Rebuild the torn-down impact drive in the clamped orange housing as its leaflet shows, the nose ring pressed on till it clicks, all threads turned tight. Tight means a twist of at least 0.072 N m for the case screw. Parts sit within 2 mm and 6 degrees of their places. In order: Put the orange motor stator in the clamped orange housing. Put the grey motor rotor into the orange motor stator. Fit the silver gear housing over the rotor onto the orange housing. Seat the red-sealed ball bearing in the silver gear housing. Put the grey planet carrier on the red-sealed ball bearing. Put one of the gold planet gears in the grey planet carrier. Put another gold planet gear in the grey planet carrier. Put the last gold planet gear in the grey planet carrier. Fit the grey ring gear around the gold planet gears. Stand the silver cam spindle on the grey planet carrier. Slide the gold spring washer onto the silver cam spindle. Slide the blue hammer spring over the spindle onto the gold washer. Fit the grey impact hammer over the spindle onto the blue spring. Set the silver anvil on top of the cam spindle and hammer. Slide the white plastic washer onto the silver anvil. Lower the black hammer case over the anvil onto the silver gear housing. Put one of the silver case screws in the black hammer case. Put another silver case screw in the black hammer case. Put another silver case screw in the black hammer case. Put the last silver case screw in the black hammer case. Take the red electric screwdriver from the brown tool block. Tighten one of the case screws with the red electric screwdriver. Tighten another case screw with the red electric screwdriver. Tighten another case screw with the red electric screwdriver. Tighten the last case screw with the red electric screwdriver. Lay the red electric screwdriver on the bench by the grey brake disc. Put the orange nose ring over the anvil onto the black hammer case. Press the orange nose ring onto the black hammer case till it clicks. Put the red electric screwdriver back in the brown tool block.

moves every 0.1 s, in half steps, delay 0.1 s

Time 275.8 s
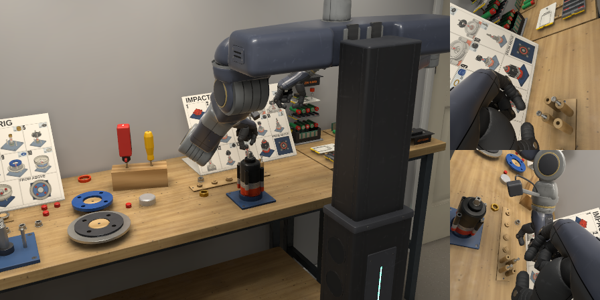C520 R553614657499600499400499491007t517532607i518563608m507543574r490540566l479539559e646563625 L519655671505600507446509416009t517470606i518436608m507456574r490460566l478460559e481613572

R505492502501496497500
hold
R498500496
hold
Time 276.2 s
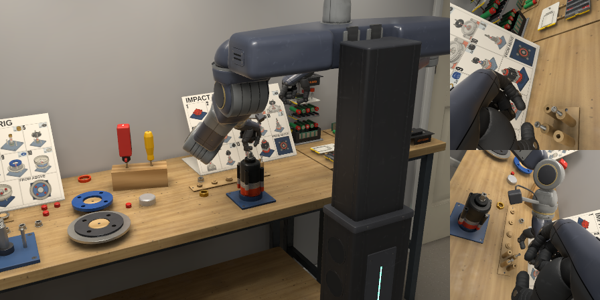C520 R555613658501600499401501488007t517532607i518563608m507543574r490540566l479539559e646563625 L520656672506599508447510416009t517470606i518436608m507456574r490460566l478460559e482613572

hold
L499498498
R498500496
hold
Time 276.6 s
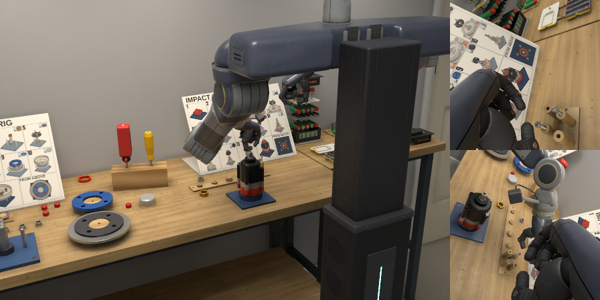C520 R555613658501600499401501488007t517532607i518563608m507543574r490540566l479539559e646563625 L520656672506599508447510416009t517470606i518436608m507456574r490460566l478460559e482613572

hold
hold
L499522494
L498544492
L499548494
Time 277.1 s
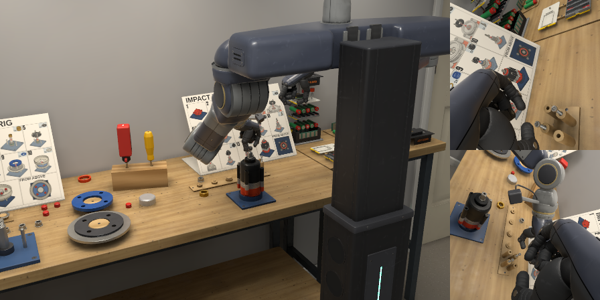C520 R555613658501600499401501488007t517532607i518563608m507543574r490540566l479539559e646563625 L520658672506599508447510416009t517470606i518436608m507456574r490460566l478460559e482614572

L498538496
L500522496
hold
hold
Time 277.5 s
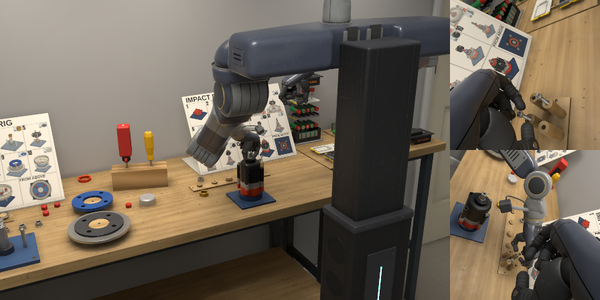C520 R555613658501600499401501488007t517532607i518563608m507543574r490540566l479539559e646563625 L520667672506599508447510416009t517470606i518436608m507456574r490460566l478460559e484616571

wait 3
L498496496
hold
hold
L498498496
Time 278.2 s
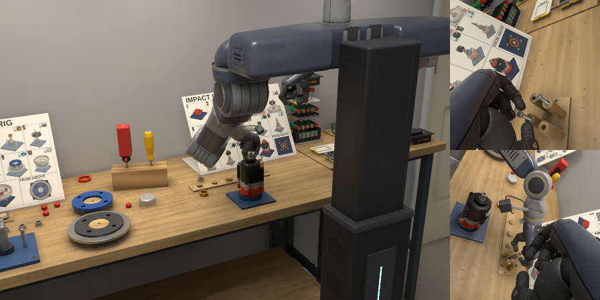C520 R555613658501600499401501488007t517532607i518563608m507543574r490540566l479539559e646563625 L520666672506599508447510416009t517470606i518436608m507456574r490460566l478460559e484616571

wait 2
Lt500495500i500505500
hold
Li500505500
Li500505500
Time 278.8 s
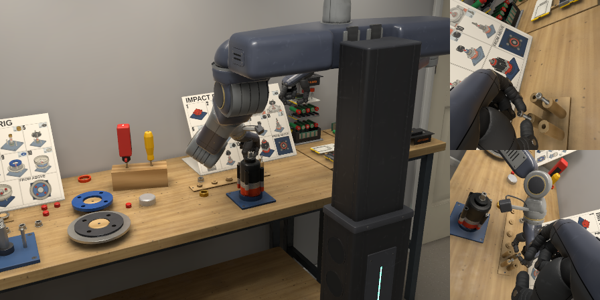C520 R555613658501600499401501488007t517532607i518563608m507543574r490540566l479539559e646563625 L520666672506599508447510416002t517466606i518440608m507456574r490460566l478460559e484616571

Lt500499500i501505500
Lt500498500i501505500
Lt500497500i501505499
Lt500497500i500501499
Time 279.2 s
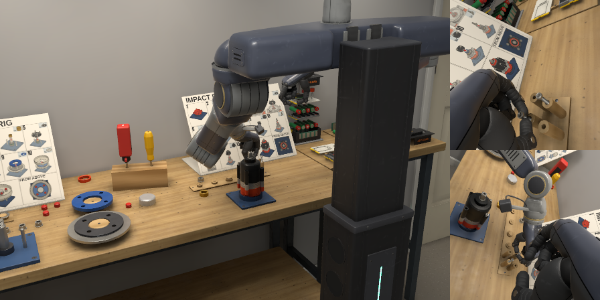C520 R555613658501600499401501488007t517532607i518563608m507543574r490540566l479539559e646563625 L520666672506599508447510416000t517464606i519446609m507456574r490460566l478460559e484616571

Lt500501500i500501499
Lt500500498i500503498m500500499r500500499
Lt501497497i501506497m500500497r500500497l501500498
hold
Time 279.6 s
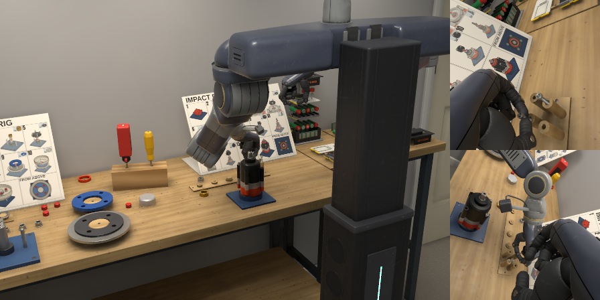C520 R555613658501600499401501488007t517532607i518563608m507543574r490540566l479539559e646563625 L520666672506599508447510416000t517464606i519446608m507456574r490460565l478460559e484616571

Lm500500497r500500497l501499497
Lt500497499m500500497r500500497
L497492495m500500497r500500497l500500498
L497484495m500500497r500500497l500500498
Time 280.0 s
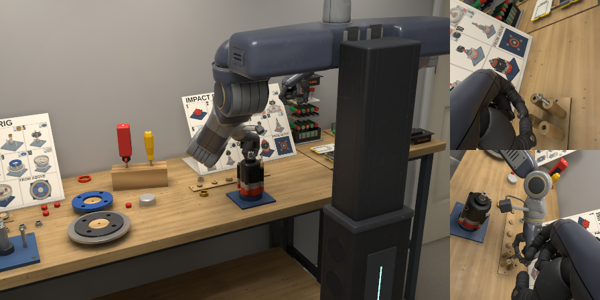C520 R555613658501600499401501488007t517532607i518563608m507543574r490540566l479539559e646563625 L520666672506599508447510416000t518463605i519447608m507456570r490460561l479460556e484616571

L497470495m500500497r500500497l500500498
L497456495
L500448496i501504498m500500497r500499498l500499498
L501444497t500499499i500502499m500499498
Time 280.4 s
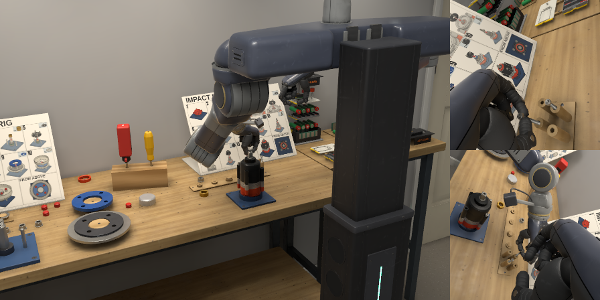C520 R555613658501600499401501488007t517532607i518563608m507543574r490540566l479539559e646563625 L520658671506599509447510416000t518463606i519448607m507456566r491460558l479459553e482615571

L498434496m499500500r499498500l501500500
L498422496m500500502r499499502l500501501e484472513
L500412496l500501502e484466516
L501404493e486466519
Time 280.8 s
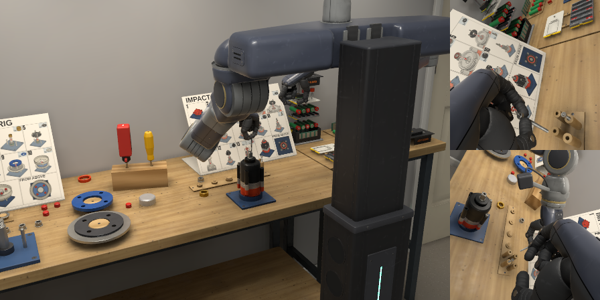C520 R555613658501600499401501488007t517532607i518563608m507543574r490540566l479539559e646563625 L520644671506599509447510416000t517464605i519448607m507456566r490459559l478460553e480612573

L502408478e484478509
L503422452e478494494
L506446428500502500500
L509474408t500497500i500503499
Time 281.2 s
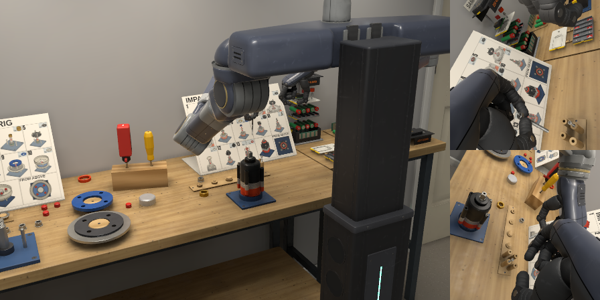C520 R555613658501600499401501488007t517532607i518563608m507543574r490540566l479539559e646563625 L521626665505599509447511416000t517464605i519448607m507456567r490459560l478460554e475607574

L510492398r500500499l501500499
L511500396t501496499i501504498m500500499r500499499l501499499
L510502398498502501500t501496498m500500498r500499498l500499498
L510502398498504501500m500500497r500499498
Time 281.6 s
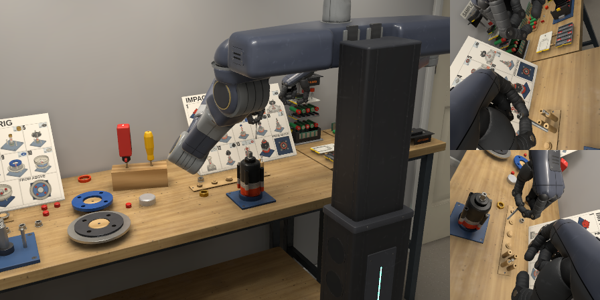C520 R555613658501600499401501488007t517532607i518563608m507543574r490540566l479539559e646563625 L523624643505599510447511416000t517463606i519448608m507456566r490458559l479459553e472616563

L510512403t501495498i501505498m500499498r500499498l500499498e504540436
L511528412499502498500e512542430
L509540433
L505544463
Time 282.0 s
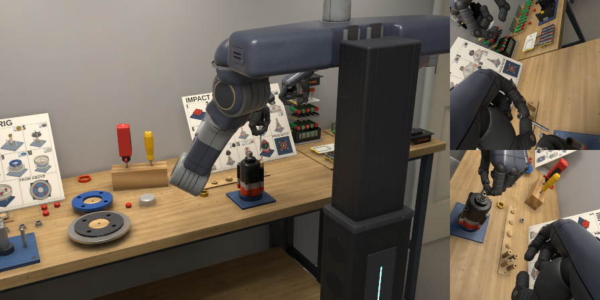C520 R555613658501600499401501488007t517532607i518563608m507543574r490540566l479539559e646563625 L525628624506599509445511417000t518463606i520448608m507455563r490457557l478458551e473626548

L501534486
L500516496
hold
hold
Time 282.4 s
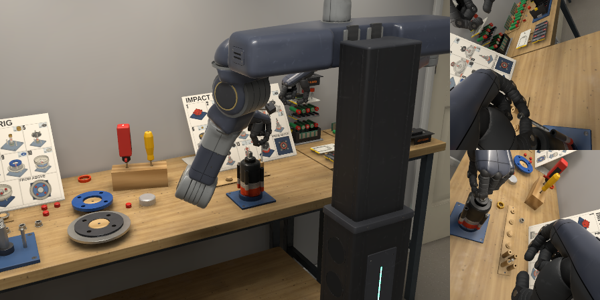C520 R555613658501600499401501488007t517532607i518563608m507543574r490540566l479539559e646563625 L525633621506599509445511417000t518463606i520449608m507455564r490457557l478458551e477631540

hold
L499512498503500501500
L500526500506500499500
L501526497
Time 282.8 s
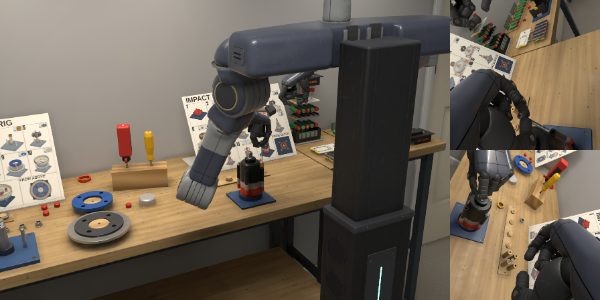C520 R555613658501600499401501488007t517532607i518563608m507543574r490540566l479539559e646563625 L525635621506599510445512417000t518463606i520449608m507455564r490457557l478458551e478631539

L499520498
L499518498
L499514498502500499500
L500508496
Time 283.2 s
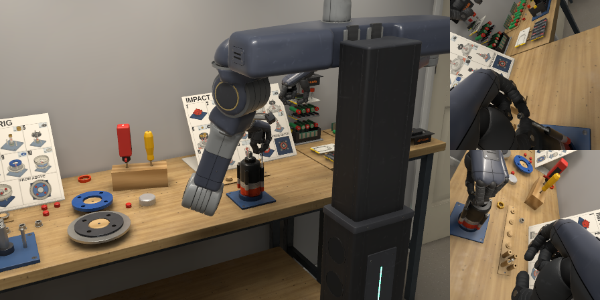C520 R555613658501600499401501488007t517532607i518563608m507543574r490540566l479539559e646563625 L525640621507599511445513417000t518463606i520449608m507455564r490457557l478458551e482634535

L500502496
hold
hold
L499520498
L499540498
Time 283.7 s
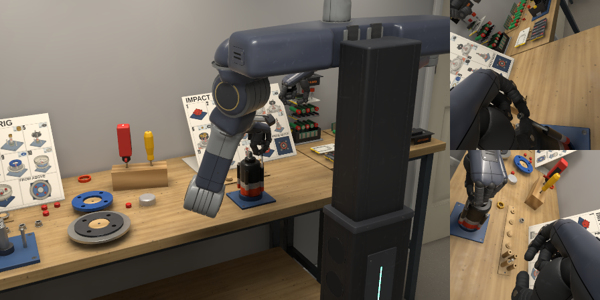C520 R555613658501600499401501488007t517532607i518563608m507543574r490540566l479539559e646563625 L525641621507599512445514418000t518463606i520449608m507455564r490457557l478458551e483635533

L500542496
L501530497
L499516498
L499504498
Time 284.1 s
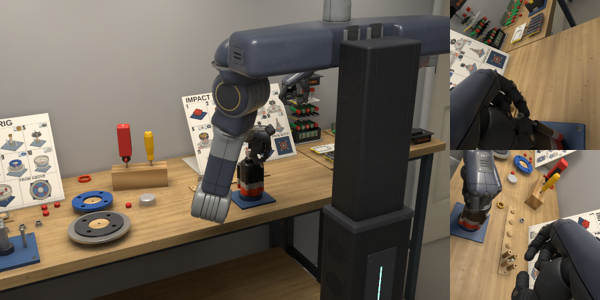C520 R555613658501600499401501488007t517532607i518563608m507543574r490540566l479539559e646563625 L525649621507599512445514418000t518463606i520449608m507455564r490457557l478458551e487637528

L498502496
hold
R496502497t500498500i500501500 Lt501497499i500503498m500500499
R485520502501510502500 L499500498500500500500t500499499i500501499m500500499
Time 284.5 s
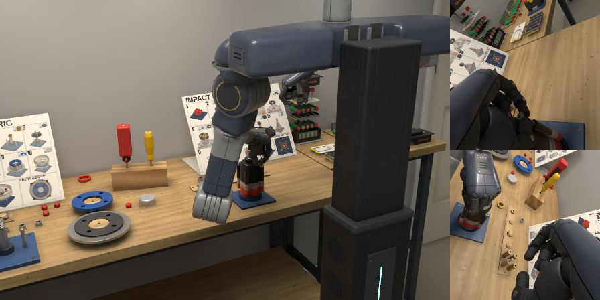C520 R555613658501600499401501488007t517532607i518563608m507543574r490540566l479539559e646563625 L525650621507599512445514418000t518463606i520449608m507455564r490457556l478458551e488637528

R474542507502520504500 Lt500501500i500499500m500500501
R463560511502526504500 Lt500502500i500498500m500500501
R455570513502532504500e478520514 Lt500503500i500497500
R451574515503534505500e475518516 L498498496t500505501i500496500e494498501
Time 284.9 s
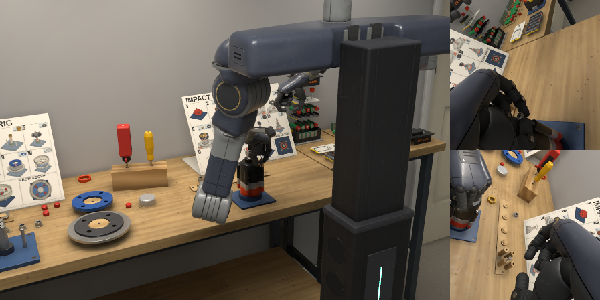C520 R550622660499600499400499501009t517530607i518564608m506543574r490540566l479539559e644567626 L525650621506599512445513418000t517464606i520447608m507455564r490457556l478458551e488637528

R451574515503534505500e468518517 L498496496t500506500i499491500m500501504r500503503l501502502e497494499
R453576514503536505500e459516520 L499492498t500502500m500502507r500501503l500501503
R453576514503536505500e457512521 L501488497m499501507r500502507l501502505
R454574516503534505500e449512524 L499466498i499499500m499500506l500501503
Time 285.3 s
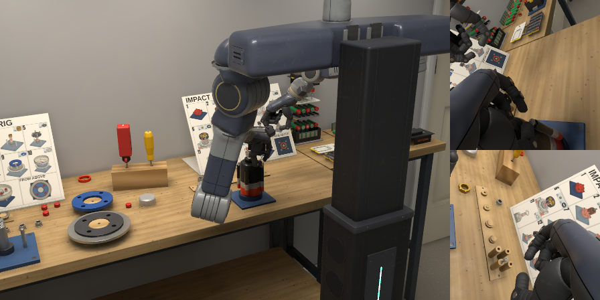C520 R540639664496600501404496527009t517530607i518564608m506543574r490540566l479539559e637570630 L525649621506599512445513418007t517470606i519439608m507456568r490459558l478459553e487636528

R456570515503532505500 L498444496r500500504
R464556513503528505500 L498432496m500500502r500500502l500500502
R473542508502520504500 L491430496500502500500r500500502
R486522503501512502500 L460438494498506501500m500500501
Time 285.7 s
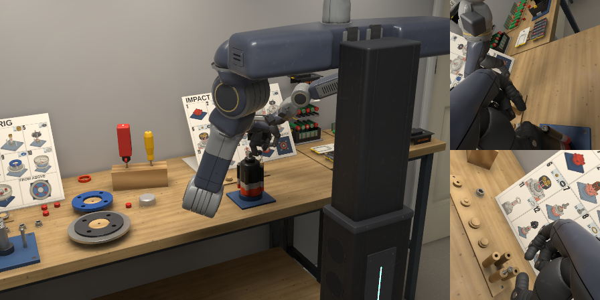C520 R530654668493600503413492549009t517530607i518564608m506543574r490540566l479539559e627575634 L525639621506599512445514417006t517469606i518437608m506456573r490459564l478460556e481634535

L426452490496508502500r500500501l500500502
L406462488495510503500
L400466489495512503500
L398468490495512503500l501500501e446462502
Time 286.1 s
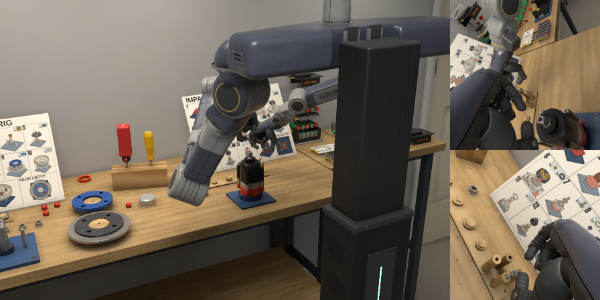C520 R528657669492600504416491553009t517530607i518564608m506543574r490540566l479539559e625579634 L511627620505599509440511420006t517469606i518437608m506457574r490460566l478461559e472629540

L398468490493510504500e446458502
L398468490494510506500
R501500497 L401468491496512505500
L403468490495512503500
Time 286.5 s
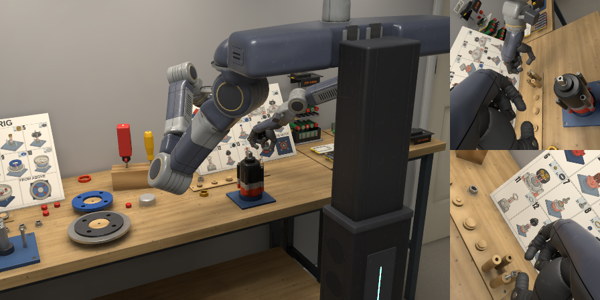C520 R528657669492600504416491553009t517530607i518564608m506543574r490540566l479539559e625578634 L488620618503600505434506425006t517469606i518437608m506457574r490460566l479461560e461621540

L407468489495510503500
L424474491496508505500
L444480494497506504500
L470490496
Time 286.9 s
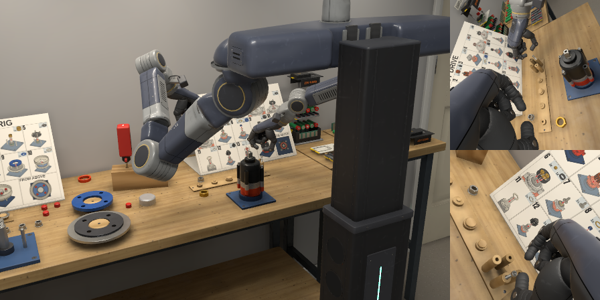C520 R528657669492600504416491553009t517530607i518564608m506543574r490540566l479539559e625578634 L468614616501600501428502431006t517469606i518437608m506457574r490460566l479461560e452612542

hold
hold
L502498499
hold
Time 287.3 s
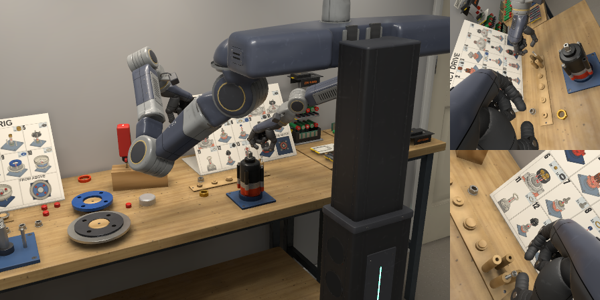C520 R528657669492600504416491553009t517530607i518564608m506543574r490540566l479539559e625578634 L464613616501600501427501432006t517469606i518437608m506457574r490460566l479461560e451610542

hold
L504500498
R502498499
hold
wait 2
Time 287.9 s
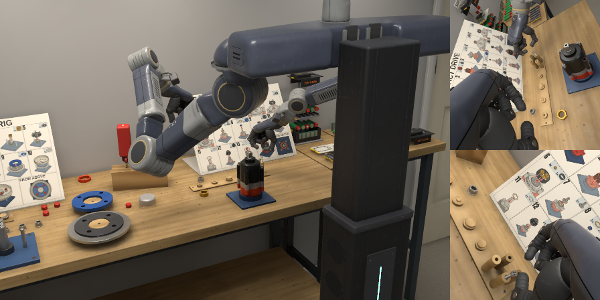C520 R528657669492600504416491553009t517530607i518564608m506543574r490540566l479539559e625578634 L464613616500600501427501432006t517469606i518437608m506457574r490460566l479461560e451610542

R501498497 Lt500501501i499498502m500500501
Lt501508509i499490511m500500509r500501505l500501501
Lt501523517i497475516m498487533r499499525l501503513
Lt498535515i500465512m497458547r496473550l499491537
Lt500533507i504473505m498446538r497442548l495459546
Lt498520500i506484499m500457515r499443527l492434525
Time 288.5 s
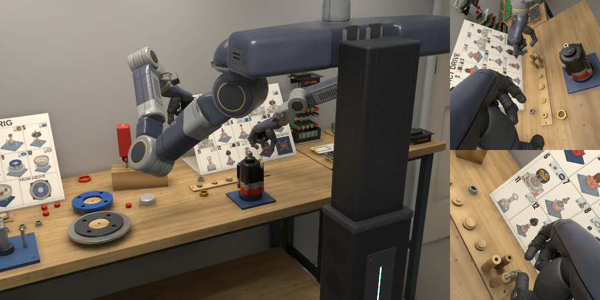C520 R528657669492600504416491553009t517530607i518564608m506543574r490540566l479539559e625578634 L464613616500600501427501432050t518491624i515410625m504443610r489457596l480463578e451610542

Lt498509498m501475501l494450505
Lm500488499r501484498l499478495
Lm500494500r500491498l500492496
hold
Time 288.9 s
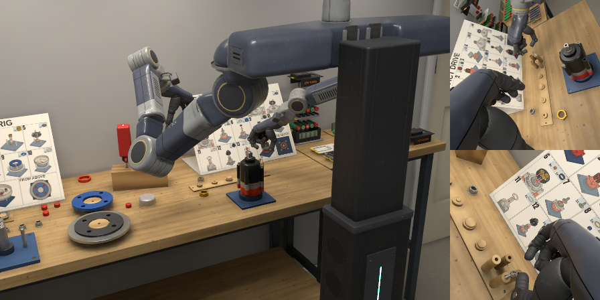C520 R528657669492600504416491553009t517530607i518564608m506543574r490540566l479539559e625578634 L464613616500600501427501432096t515512623i521395624m504396625r488399623l472400605e451610542

R503508496 Lt500488502i500507501m500509500r500507499l500507503
R503528494 Lt500483502i500512501m500512500r500511500
R503542494e492522498 Lt500485501i500513501m500511500r500512500
R503540496 Lt500490500i500511500m500512500r500512500l500508503
